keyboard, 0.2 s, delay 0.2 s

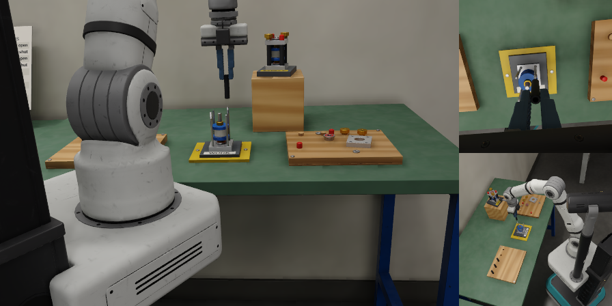R -16 182 1132, 0 100 0, 100 0 -8, 12. Base. Camera 383, -1 33 95, 100 4 0

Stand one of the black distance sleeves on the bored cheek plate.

> f8 x12
